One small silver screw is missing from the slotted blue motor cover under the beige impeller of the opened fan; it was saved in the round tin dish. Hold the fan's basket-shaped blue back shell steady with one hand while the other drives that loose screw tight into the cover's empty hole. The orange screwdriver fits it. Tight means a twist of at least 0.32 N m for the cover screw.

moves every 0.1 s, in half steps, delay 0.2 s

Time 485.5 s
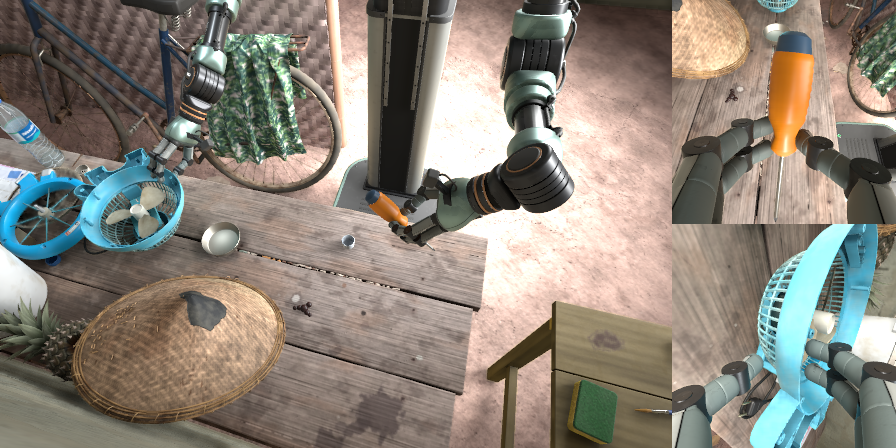C558 R392678397449560439476422443036t500473645i512526647m488526646e440605501 L526649341432571520528500596014t500516645i512485647m488484646e588620404

hold
Rt500504500i500495500m500496500
Rt500504500i500495500m500496500
Rt500504500i500495500m500496500
Rt500504500i500495500m500496500
Rt500504500i500495500m500496500
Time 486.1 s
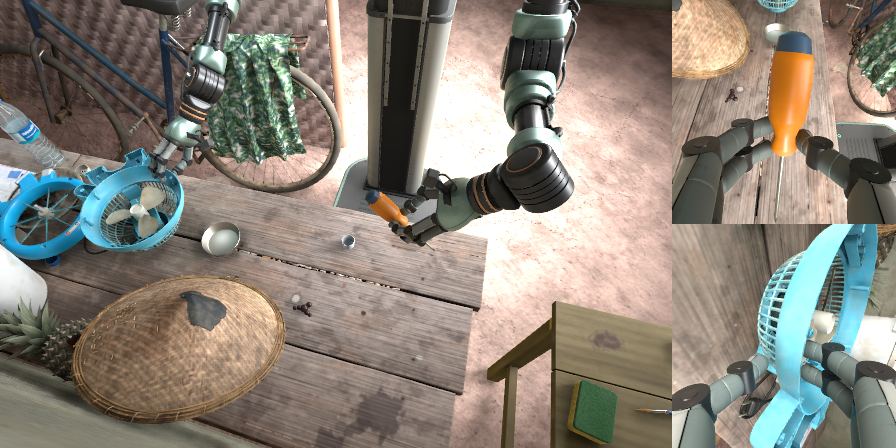C558 R392678397449560439476422443023t500480645i512519647m488520646e440605501 L526649341432571520528500596014t500516645i512485647m488484646e588620404

Rt500504500i500495500m500496500
Rt500504500i500495500m500496500
Rt500504500i500494499m500496500
Rt500504500i500494499m500496500
Rt500504500i500495500m500496500
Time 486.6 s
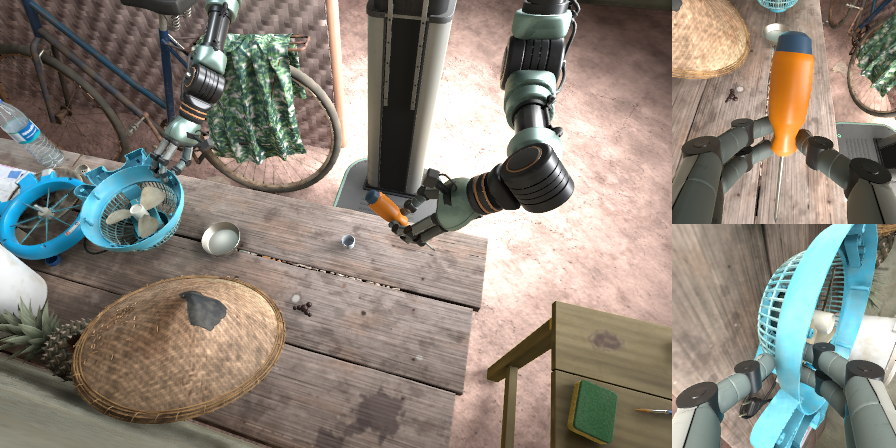C558 R392678397449560439476422443012t500485645i512512647m488515646e440605501 L527649341432571520528500596014t500516645i512485647m488484646e588620404

Rt500499500i500496500m500496500
Rt500499500i500496500m500496500
Ri500496500m500496500
Rm500496500
Ri500501500m500495500
Rt500506498i500495498m500497499
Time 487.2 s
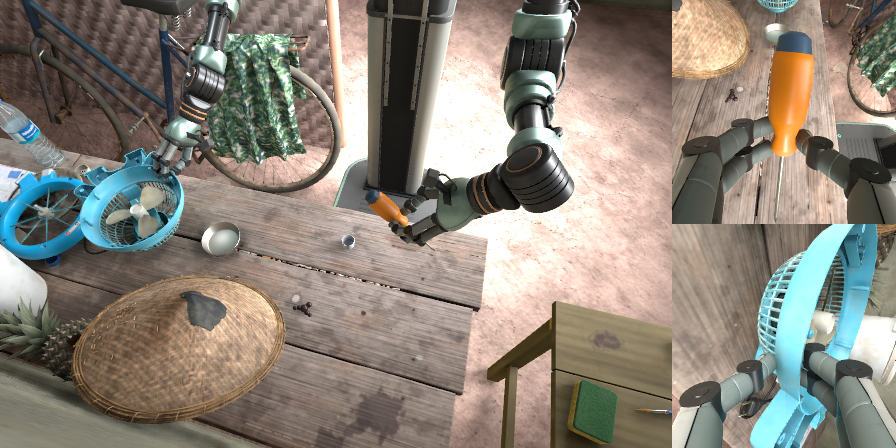C558 R392678397449560439476422443005t500485645i512506647m488508646e440605501 L527649341432571520528500596014t500516645i512485647m488484646e588620404

Rt500518492i500486493m500489494
Rt500528484i500477487m500481488
Rt500529482i500475485m500479487
Rt500529482i500475486m500479488
Rm500480489
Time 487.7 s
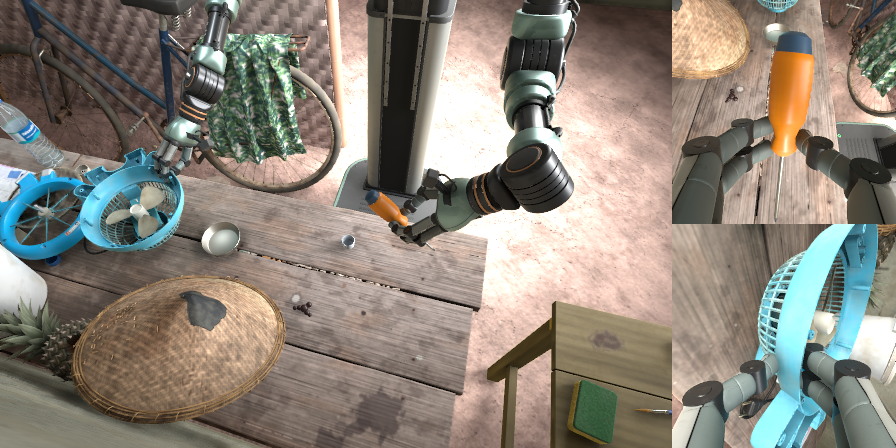C558 R392678397449560439476422443000t500489644i512504646m488504645e440605501 L526649341432571520528500596014t500516645i512485647m488484646e588620404

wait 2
R502492500 L502494500
R502478500e500484500 L502480500e500482498
R502462502e500466500 L502462502e500464498
R503448504e498454500 L502450502e500454498
R503442504500500502500e494452503 L505446503e500456498
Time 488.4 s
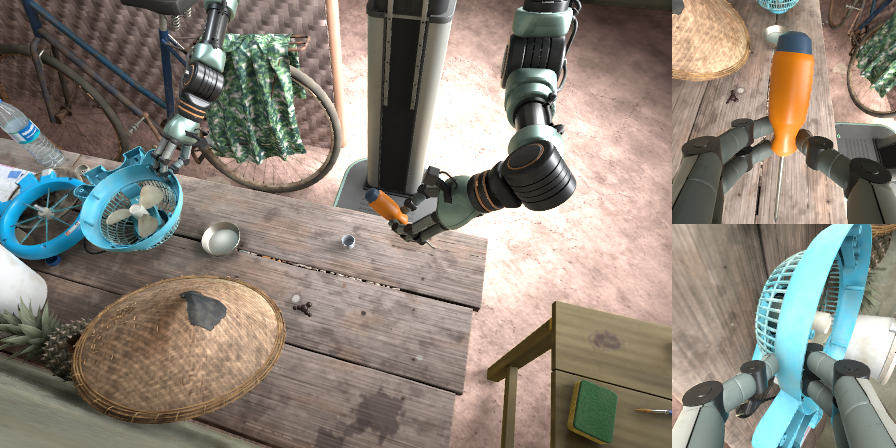C558 R392674396449561439476422443000t500489644i512504646m488504645e440602501 L526645340432571520528500596014t500516645i512485647m488484646e588616404

R502442502e496454503 L505448503e500458498
R504444499t500528483m500477486e500456502 L504456501e498458498
R506460501e512466498 L502470502e498458500
Re513486494 Le498474500
hold
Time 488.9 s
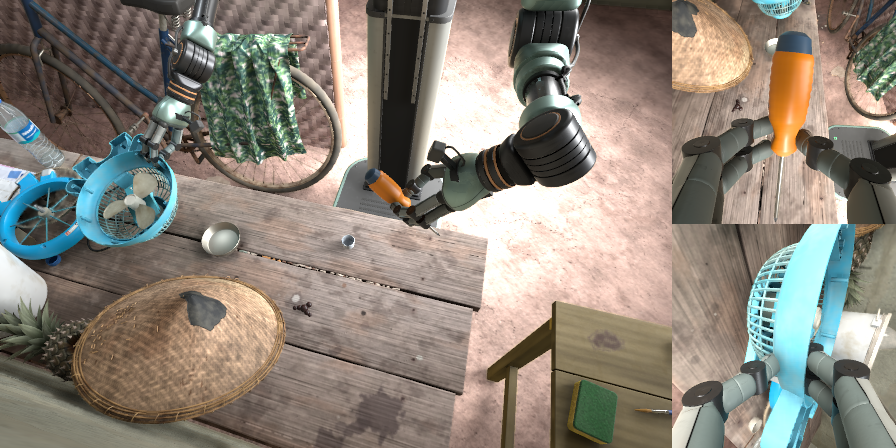C558 R392662397450562440475423441000t500489644i512504646m488505646e439590501 L526633340432571520528500596014t500516645i512485647m488484646e588605404

hold
R502490500
R502492502495500505500
hold
R504492501495500505500
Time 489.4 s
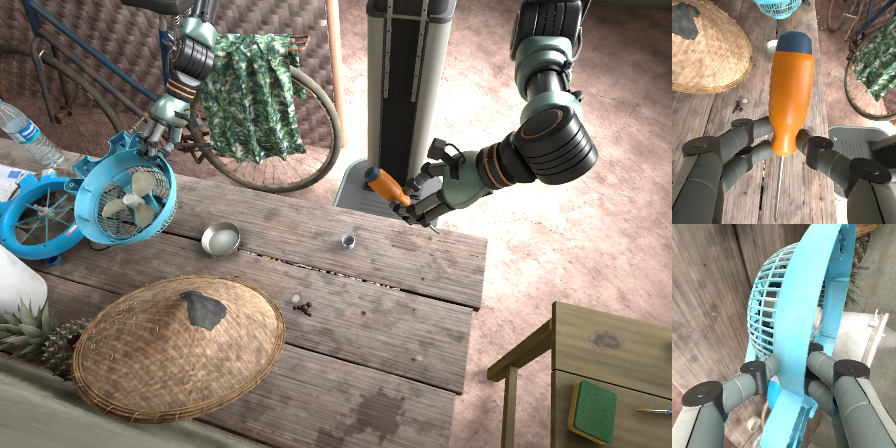C558 R392662397450562440475423442000t500489644i512504646m488505646e440589501 L526633340432571520528500596014t500516645i512485647m488484646e588604404

hold
hold
hold
R502492502494500503500
hold
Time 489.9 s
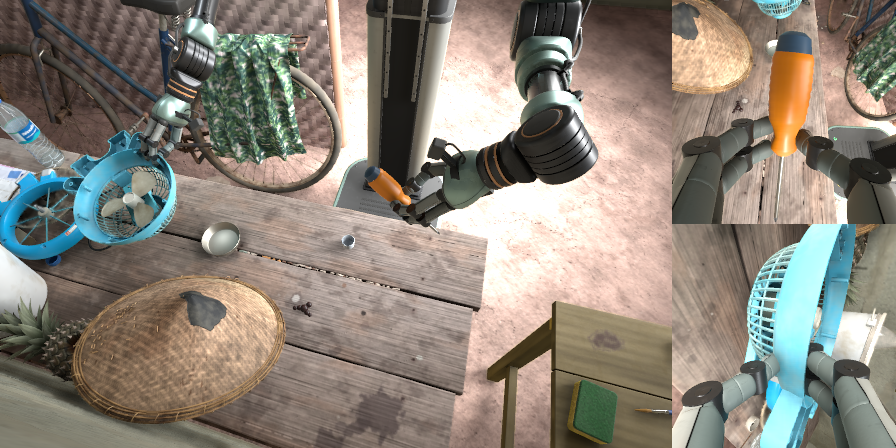C558 R392662397449561439476422442000t500489644i512504646m488505646e440590501 L526633340432571520528500596014t500516645i512485647m488484646e588604404

R506486501
R512474500495498505500
R522458498495494505500
R532446496495488505500
R546446496495484505500
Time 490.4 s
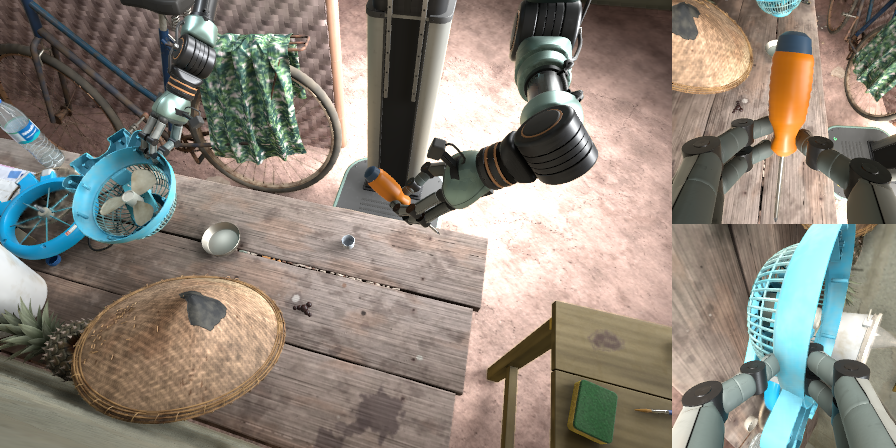C558 R394658397450560438477421443000t500489644i512504646m488505646e439587503 L526633340432571520528500596014t500516645i512485647m488484646e588604404

R558454494495482505500
R567468490494480503500
R571480489494478503500
R573490489494476503500
R573494489494476503500
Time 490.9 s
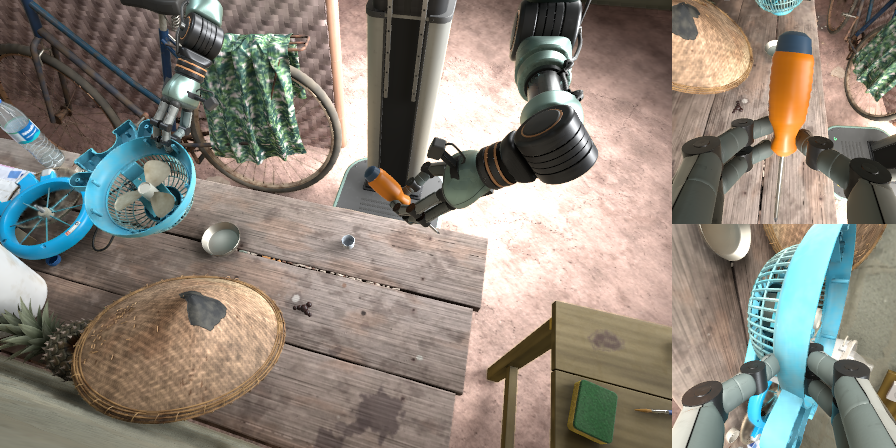C558 R411650394462559429489421440000t500489644i512504646m488505646e439584508 L526633340432571520528500596014t500516645i512485647m488484646e588604404

R573494487494476503500
R575492486496476503500
R572492485496476503500
R572492485496476501500
R572492483494476501500
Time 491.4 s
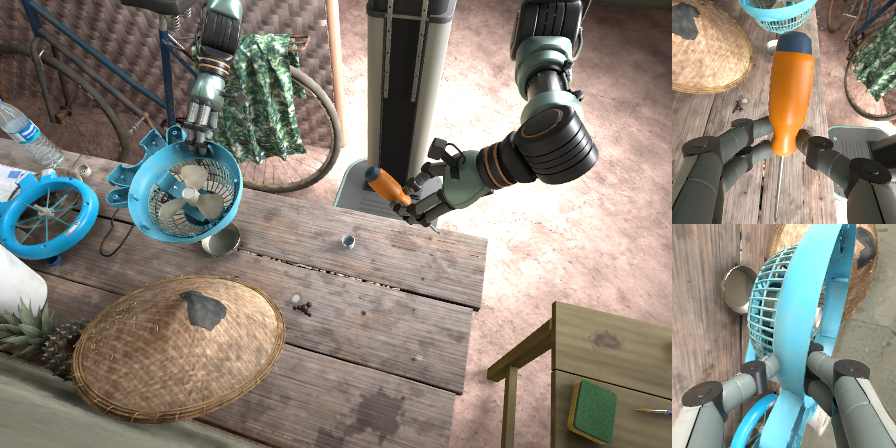C558 R430650390478559422503421439000t500489644i512504646m488505646e451588510 L526633340432571520528500596014t500516645i512485647m488484646e588604404

R570494481494476501500
R570494481494476501500
R568494484494476501500
R566502484496476501500
R562514485496478501500t500527484m500477486
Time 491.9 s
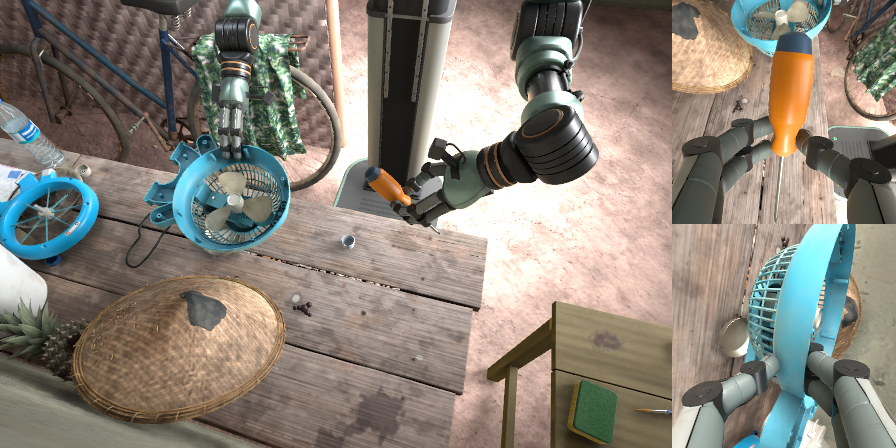C558 R448650385495559419515421441000t500489644i512504646m488505646e464593508 L526633340432571520528500596014t500516645i512485647m488484646e588604404

R556526486496480501500
R547536489496484501500
R535536492494488501500
R522526496494492499500
R512512500
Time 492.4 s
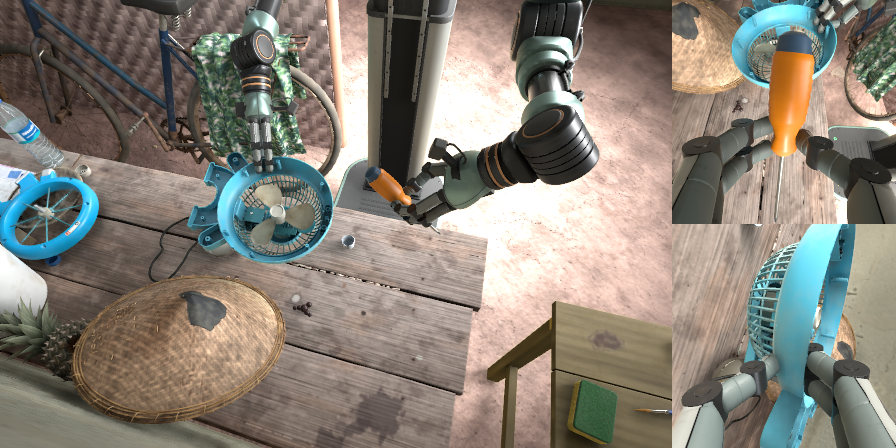C558 R460659381506559419524421444000t500489644i512504646m488505646e476598501 L527633340432571520528500596014t500516645i512485647m488484646e588604404

hold
R503496504496498499500
hold
hold
hold
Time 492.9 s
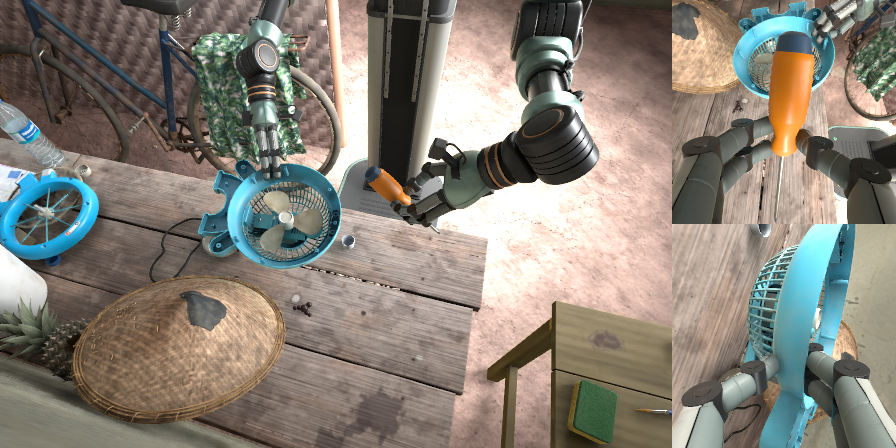C558 R461661381507559420524421444000t500489644i512504646m488505646e476599500 L526633340432571520528500596014t500516645i512485647m488484646e588604404

R500492502493500497500
hold
hold
R502492502
hold
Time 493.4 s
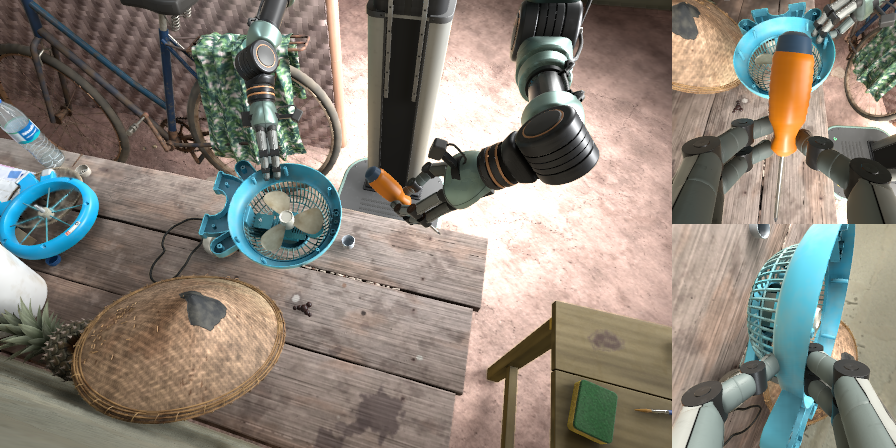C558 R461661381508559419524420444000t500489644i512504646m488505646e476599500 L526633340432571520528500596014t500516645i512485647m488484646e588604404

R502502502
R502516502
R501528504
R500530502
R500528502
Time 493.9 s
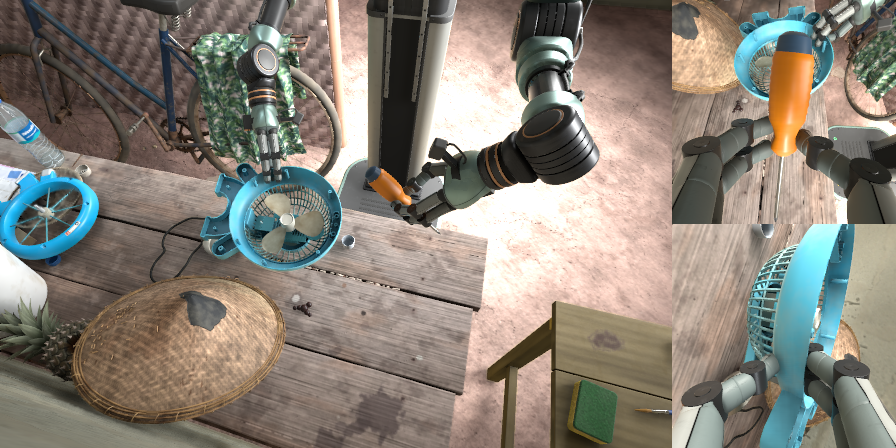C558 R461665381508559419523420444000t500489644i512504646m488505646e476599499 L527633340432571520528500596014t500516645i512485647m488484646e588604404

R502524502
R503520504
R502518502
R502518502
R502518502
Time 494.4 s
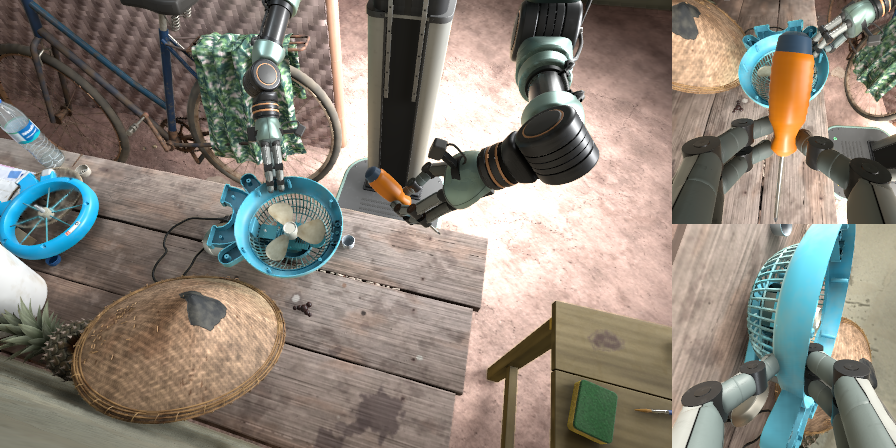C558 R461673381508558419523420445000t500489644i512504646m488505645e476601495 L527633340432571520528500596014t500516645i512485647m488484646e588604404

R500512502498500500500
R500504502
R502500502
hold
hold
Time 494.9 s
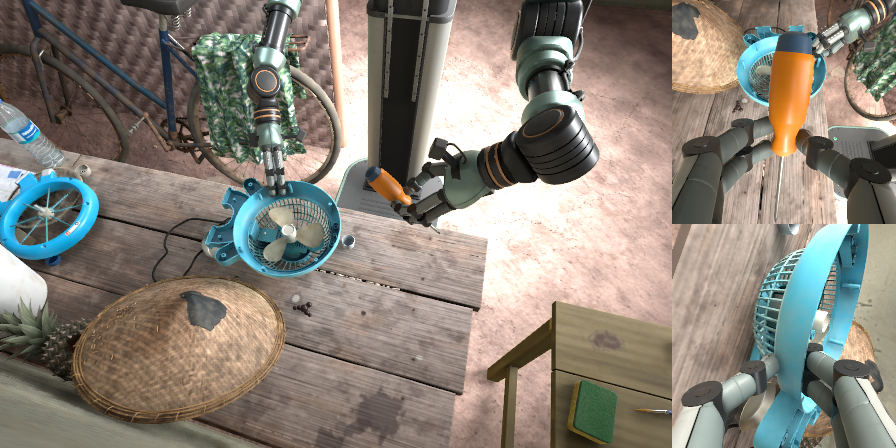C558 R461677381508557418523419446000t500489644i512504646m488504645e476602494 L527633340432571520528500596014t500516645i512485647m488484646e588604404

R500500500504500501500t500525486i500477487m500481488
Rt500512495i500489495m500491495
Rt500499500i500501500m500501500
Rt500499500i500502500m500502500
Rt500498499i500503500m500503500
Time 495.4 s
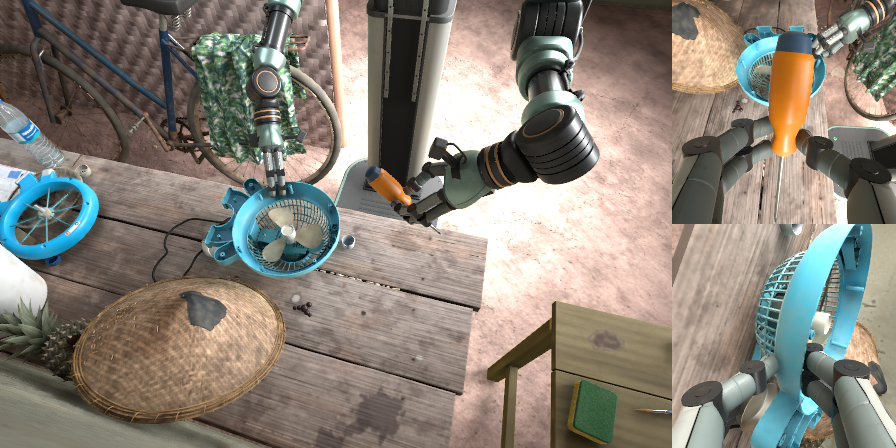C558 R461677381508559420523421444000t500488644i512505646m488504645e476602493 L527633340432571520528500596014t500516645i512485647m488484646e588604404

Rt500497499i500504500m500504500 Li500523489m500520492
Rt500490500i500514500m500514501
Rt500480500i500522500m500522501
Rt500478500i500520500m500521501
Rt500489501
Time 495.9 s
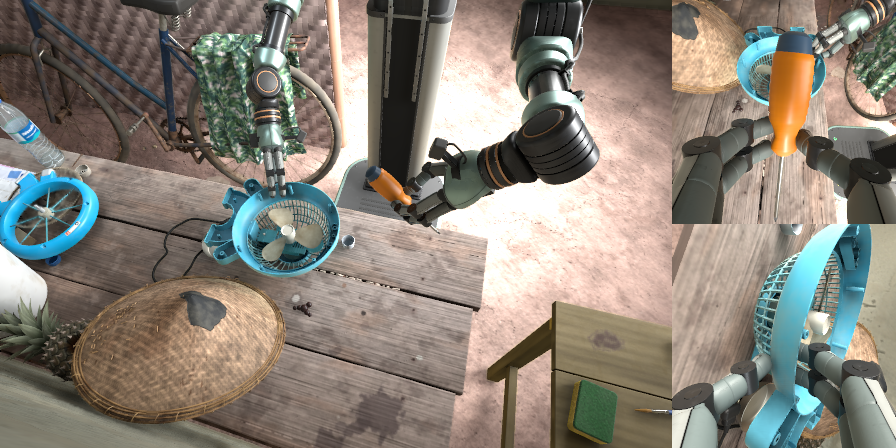C558 R461677380508559420524420444024t500476645i512517646m488516646e476602493 L527633340432571520528500596014t500517645i512485647m488484646e588604404

Rt500500501
Ri500503500
Rt500504500
hold
hold
hold
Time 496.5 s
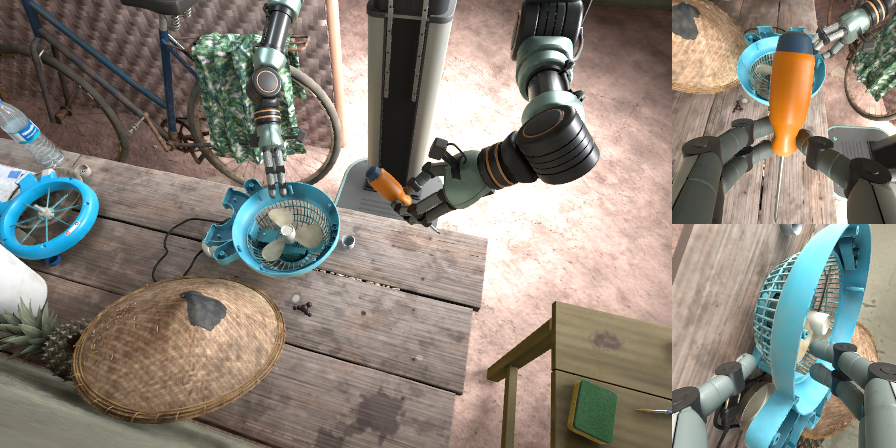C558 R461677381508559420524421444045t500468645i512530646m488530646e476602493 L527633340432571520528500596014t500517645i512485646m488484646e588604404

hold
R499490508
R499478514
R494462525
R494450532498498500500
R498440523497486505500
R509434503496470509500
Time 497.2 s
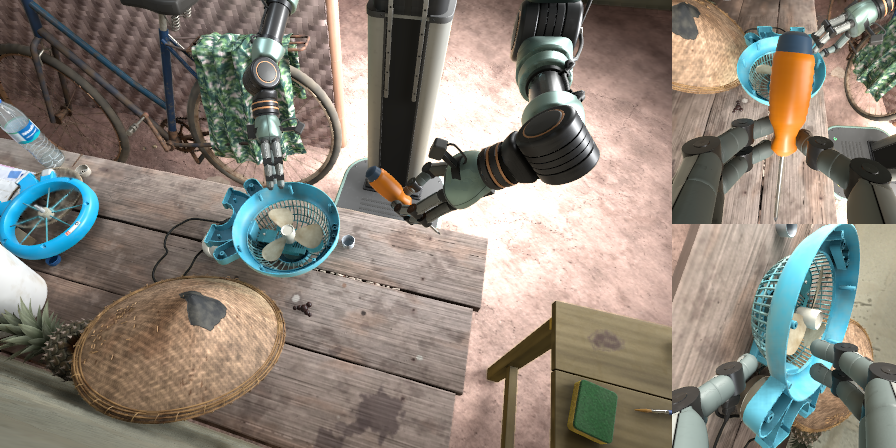C558 R460669386509559419525420445045t500468645i512530646m488530646e475599500 L527633340432571520528500596014t500517645i512485646m488484646e588604404

R518436478494456513500
R525446461493448516500
R530448450491444518500 L494502501
R532450450493444518500 L483508505
R532450452493444516500 L469514508
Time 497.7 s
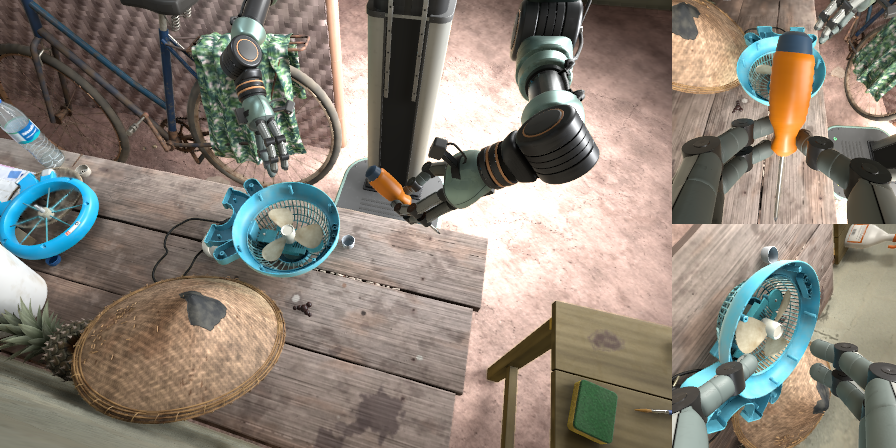C558 R466654378534557425555423466045t500468645i512530646m488530646e465599498 L526634340432571520528500596014t500517645i512485646m488484646e588604404

R532450452493442516500 L459520511
R530450450491442518500 L451526511
R532450450491442518500 L447528512
R533450449493444518500 L447526510
R533450449495444517500 L453524511498500500500
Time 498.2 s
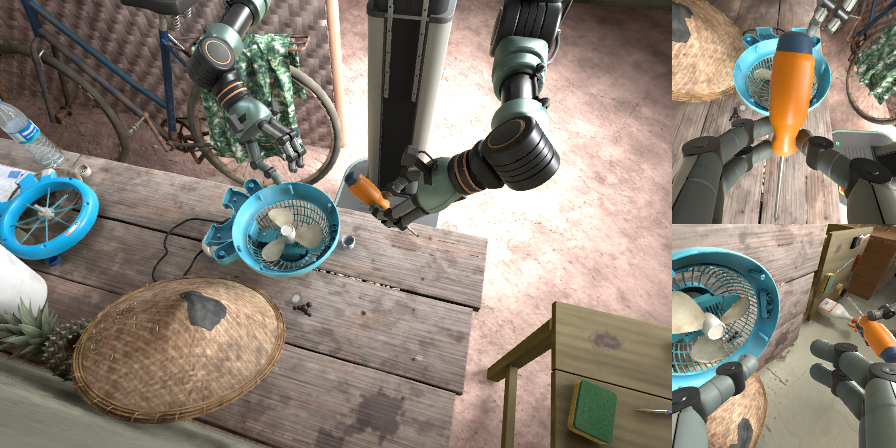C558 R475641365559560446574433506045t500468645i512530646m488530646e460605477 L513640343432571520528500596014t500517645i512485646m488484646e578604407

R534452451493444518500 L463520509
R534452453493446516500 L475514509
R529458460494452513500 L487506504
R525462467496460513500
R520470476496470511500
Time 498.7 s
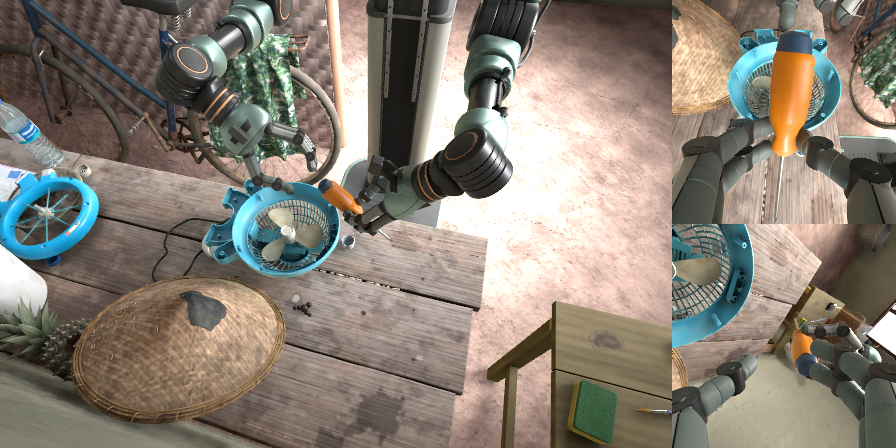C558 R483630353569567473570445545045t500468645i512530646m488530646e464606447 L506645344432571520528500596014t500517645i512485646m488484646e571603408

R514480485497480507500
R507488493498488502500
hold
hold
hold
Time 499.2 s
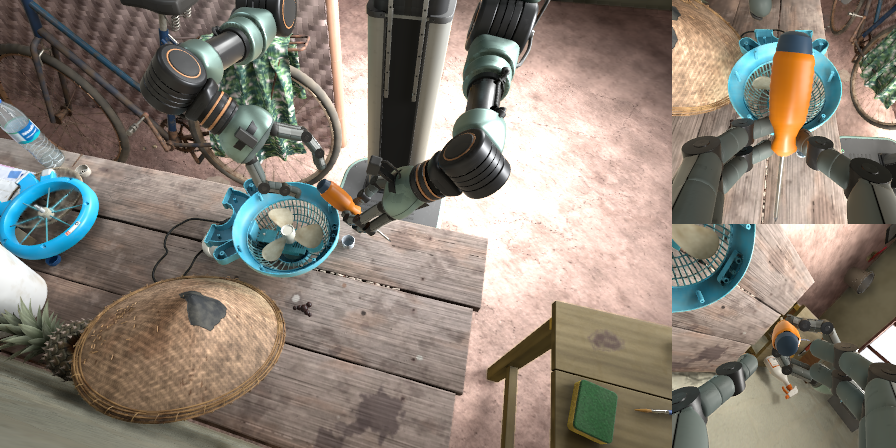C558 R485626350570569481566449555045t500468645i512530646m488530646e467603435 L506645344432571520528500596014t500517645i512485646m488484646e571603408

hold
hold
R500500502
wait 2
R509506504498504500500t500502500i500499500m500499500
R515512505496506503500t500503500
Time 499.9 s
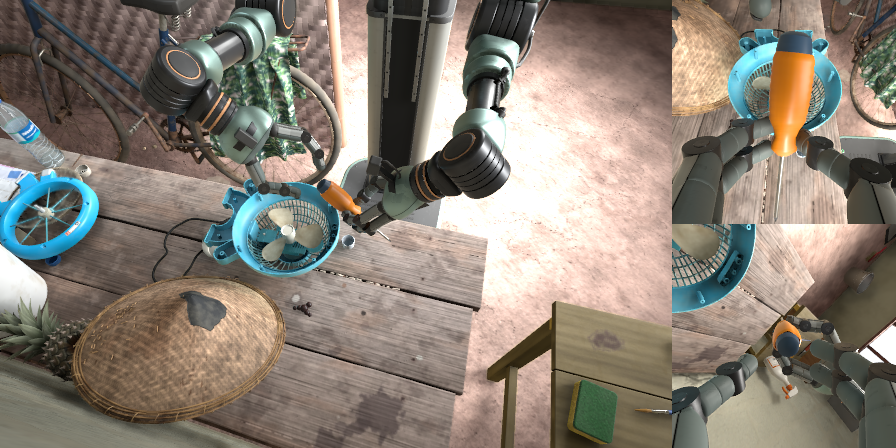C558 R485627350570569481566449555045t500468645i512530646m488530646e467603436 L506645344432571520528500596014t500517645i512485646m488484646e571603408

R523520506494504503500t500507498i500495499m500495499
R527522501494504501500t500502500i500499500m500499500
R528526497t500499500
R525524493t500497501
R525524493
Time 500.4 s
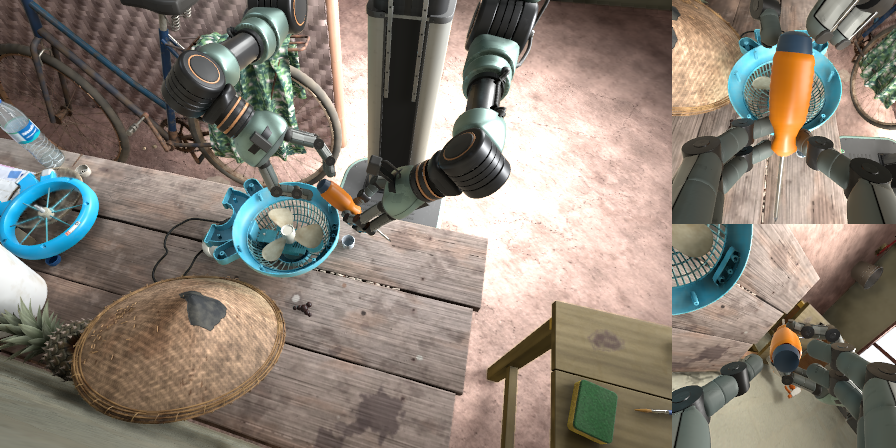C558 R491632350568569476569451554039t500472645i512528646m488528646e473604439 L506645344432571520528500596014t500517645i512485646m488484646e571603408

R525524493
R521518494
R516514497
hold
R504502501
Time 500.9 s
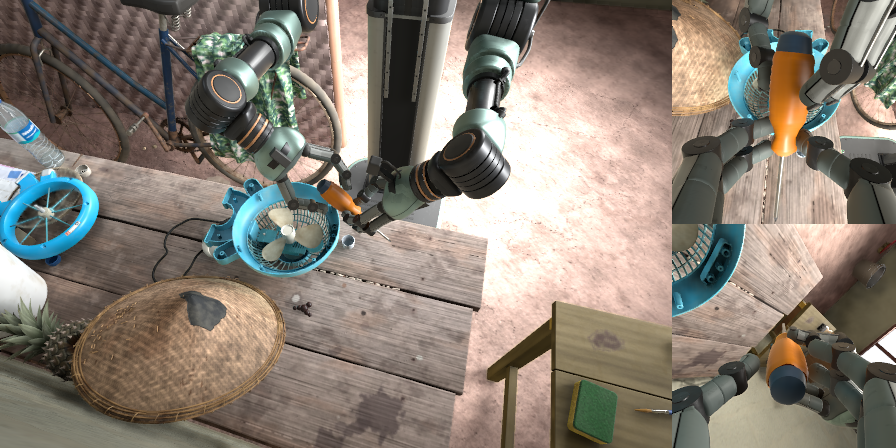C558 R496638347568569476569451554041t500470645i512529646m488528646e478604438 L506645344432571520528500596014t500517645i512485646m488484646e571603408

R500498502
hold
Rt500504500i500497500m500497500
Rt500505500i500496500m500496500
Rt500505500
Rt500505500i500496500m500496500
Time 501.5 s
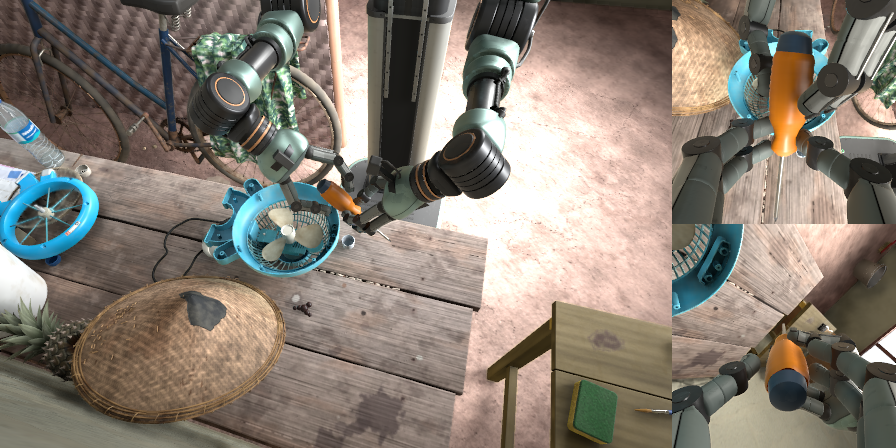C558 R497638347568569476569451554037t500473645i512527646m488527646e478604438 L506645344432571520528500596014t500517645i512485646m488484646e571603408

Rt500505500i500496500m500496500
Rt500505500i500496500m500496500
Rt500505500i500496500m500496500
Rt500500501i500496500m500501500
Rt500499500i500496500
Ri500496500
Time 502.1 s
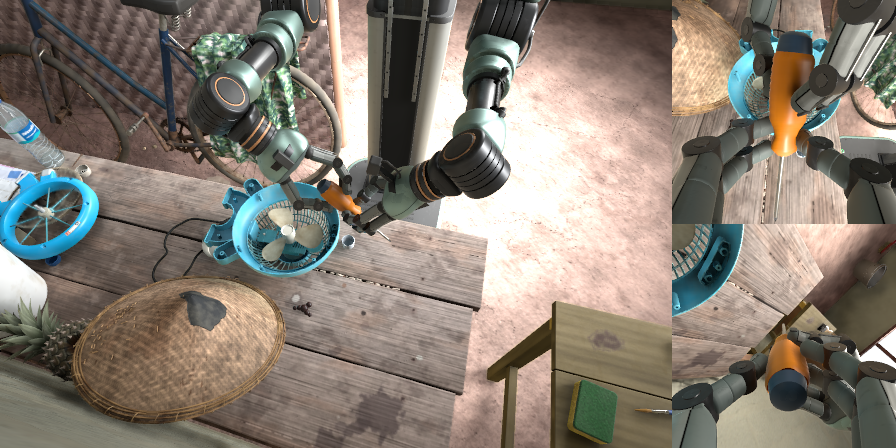C558 R497638347568569476569451554025t500480646i512521646m488522646e478604438 L506645344432571520528500596014t500517645i512486646m488484646e571603408

Rt500508497i500497499m500496499
Rt500518493i500490496m500488496
Rt500519493i500489496m500487496
Rt500518492i500487495m500485495
Rt500521491i500484494m500483495
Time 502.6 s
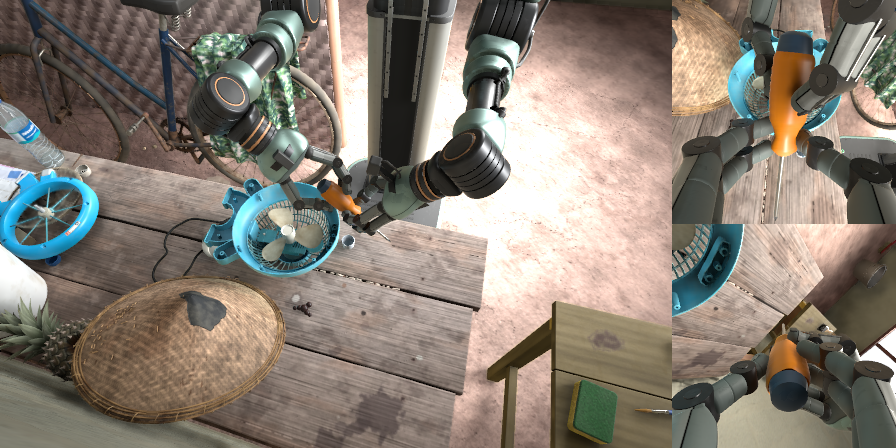C558 R497638347568569476569451554022t500482645i512518646m488522646e478604438 L506645344432571520528500596014t500517646i512486646m488484646e571603408

Rt500522490i500483493m500482494
hold
Ri500484494
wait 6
Lt500487495i500511496m500510497
Lt500499500i500501500m500501500
Lt500501500i500499500m500499500
Lt500502500i500497500m500497500
R500496502 Lt500503499i500496499m500496499
Lt500507500i500491500m500492500
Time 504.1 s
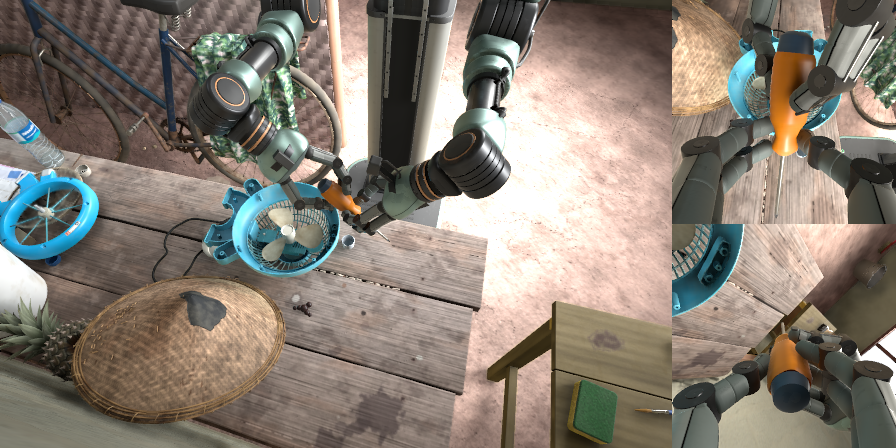C558 R497638347568569476569451554020t500482645i512518646m488521646e478604438 L506645344432571520528500596018t500519646i512484647m488483647e571603408

Lt500510499i500490500m500492500
Lt500507499
Lt500503500m500496500
hold
hold
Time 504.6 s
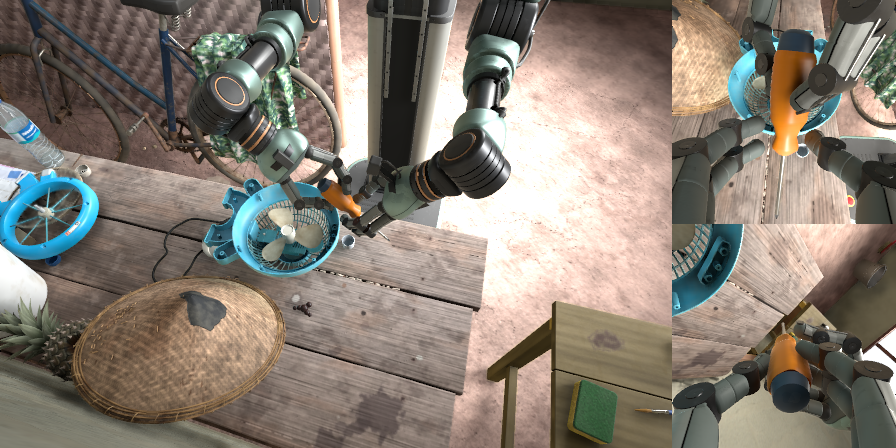C558 R497638347568569476569451554020t500482645i512518646m488521646e478604438 L506645344432571520528500596037t500528645i512474647m488474647e571603408

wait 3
R492496503500498502500
R481494508501496504500
R463492511499494508500 L506494501
R446488514500492512500 L514484498502500500500
R426484517501490516500 L518484499508494501500
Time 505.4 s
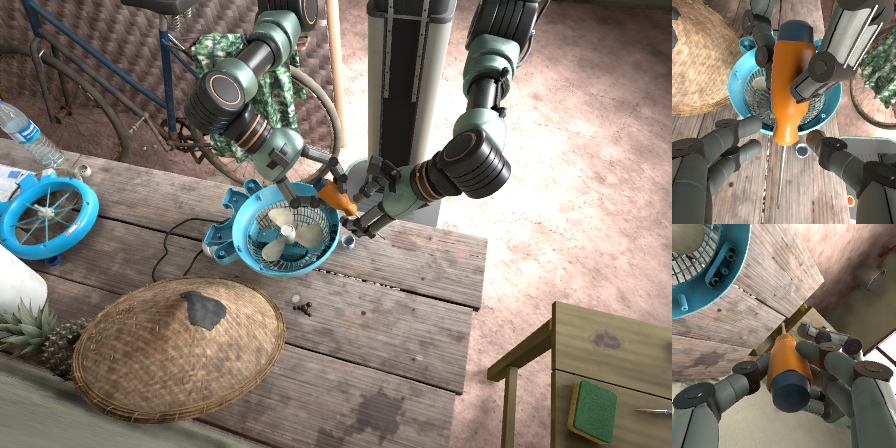C558 R493638348566571478569453555020t500482645i512518646m488521646e475604438 L506644344432571520528500596038t500528646i512473647m488473647e571603408

R410482520502488520500t500524488i500481492m500479492 L515490503518486501500
R401482524500484524500t500527486i500479491m500477490 L510504510530476499500
R403484524501482526500t500530484i500477490m500474489 L504514513538470499500
R405486525501480528500 L501520516543468500500
R411488524501480530500 L501520516543466500500
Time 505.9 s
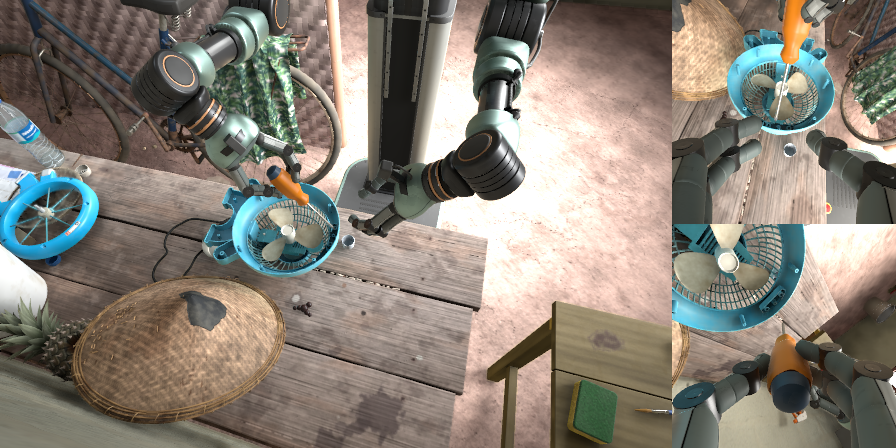C558 R466634354552585487569468565020t500483645i512517645m488521646e460602437 L509645345428566524510476597038t500528646i512473647m488473647e575604408

R425494524502480532500 L503520518545466500500
R444500518502478532500 L504520520545464500500
R466508514502478532500 L503520518543464502500
R485516509502480532500 L503522518545466502500
R499524506502480532500 L503522518545466500500
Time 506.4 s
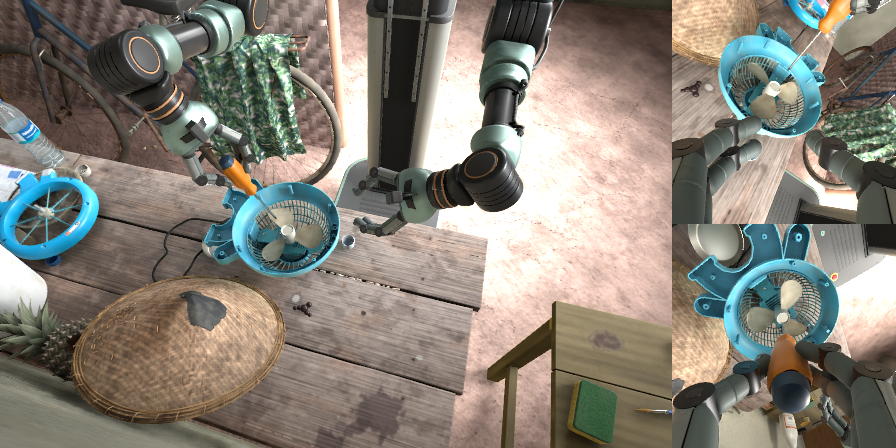C558 R450635359527596496562486577020t500483645i512517645m488521646e455601435 L509650350420555524482440578038t500528646i512473647m488473647e579605410

R509528504501480530500 L501520518545466500500
R515532503503482526500 L501520518543466500500
R519534503502486522500 L501520518545466500500
R518532501501490518500 L501520518545464500500
R514524499500492512500 L501520518545464500500
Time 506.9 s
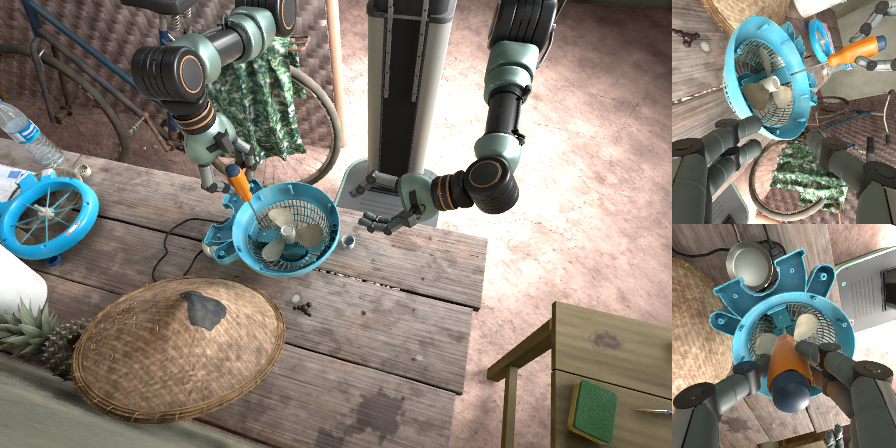C558 R452644360504600500551498586020t500483645i512517645m488521646e470603434 L509656354413546519463415538038t500528646i512473647m488473647e582606415

R510514500499494506500 L499522518545466500500
R505504503 L495524519541468501500
L485532519535472500500
L472542515524480500500
L465548508514488499500
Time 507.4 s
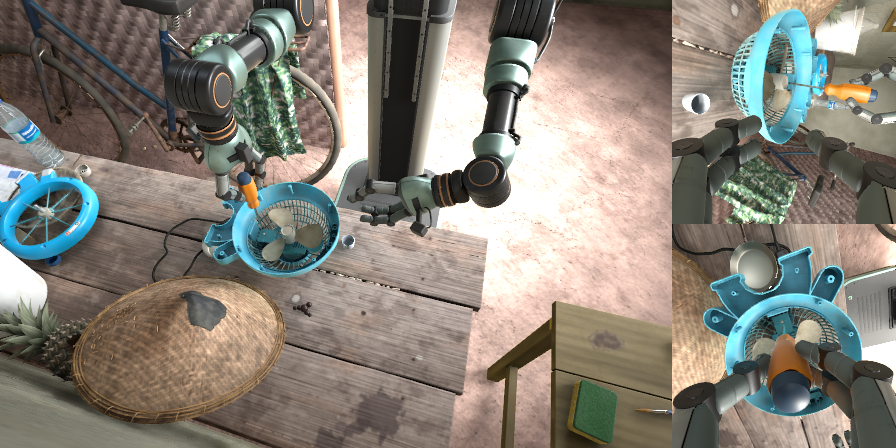C558 R454646360500600500548500588020t500483645i512517645m488521646e475603435 L507663358409541510458409494038t500528646i512473647m488473647e583607422

R500498500 L462548505
L464542504
L469536506
L474526505
L480520504
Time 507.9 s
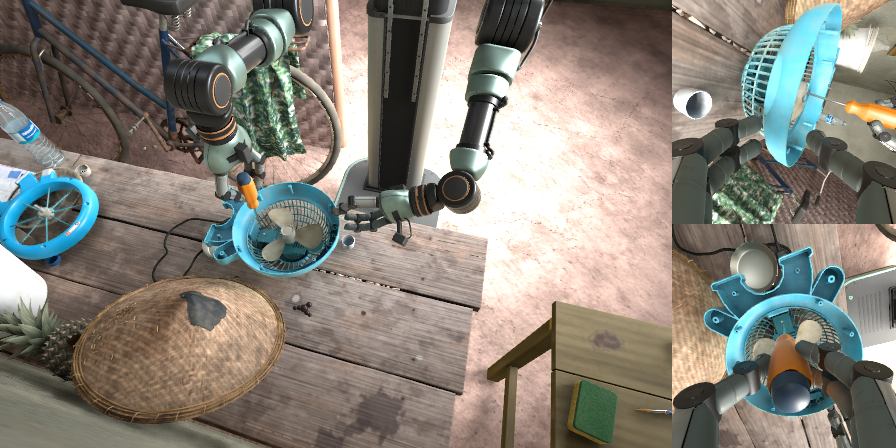C558 R454647359500600500548500588020t500483645i512517645m488521646e475603435 L499674359409540508459410488038t500528646i512473647m488473647e576606416

L488512502500500500500
L494506503
hold
hold
hold
